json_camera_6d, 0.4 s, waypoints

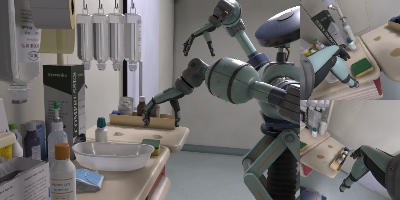R 216 -203 1412, -1 99 16, -97 -5 24, 96, tips 15 -12 123, 21 106 124, 4 106 125, -13 107 122. L 41 74 1088, -6 95 31, 99 10 -10, 84, tips 15 3 124, 21 -96 125, 4 -96 125, -12 -97 122. Camera 1346, 1 -99 -16
{"right": {"position": [0.216, -0.203, 1.412], "rotation": [-0.241, 0.156, -0.958, -0.970, -0.047, 0.237], "gripper": 0.096, "thumb": [0.015, -0.012, 0.123], "index": [0.021, 0.106, 0.124], "middle": [0.004, 0.106, 0.125], "ring": [-0.013, 0.107, 0.122]}, "left": {"position": [0.041, 0.074, 1.088], "rotation": [0.127, -0.305, 0.944, 0.990, 0.101, -0.100], "gripper": 0.084, "thumb": [0.015, 0.003, 0.124], "index": [0.021, -0.096, 0.125], "middle": [0.004, -0.096, 0.125], "ring": [-0.012, -0.097, 0.122]}}

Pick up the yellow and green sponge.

{"right": {"position": [0.217, -0.204, 1.411], "rotation": [-0.241, 0.156, -0.958, -0.971, -0.049, 0.236], "gripper": 0.096, "thumb": [0.015, -0.012, 0.123], "index": [0.021, 0.106, 0.124], "middle": [0.004, 0.106, 0.125], "ring": [-0.013, 0.107, 0.122]}, "left": {"position": [0.013, 0.106, 1.135], "rotation": [0.109, -0.335, 0.936, 0.990, 0.121, -0.072], "gripper": 0.084, "thumb": [0.015, 0.002, 0.125], "index": [0.021, -0.097, 0.125], "middle": [0.004, -0.097, 0.125], "ring": [-0.012, -0.097, 0.122]}}
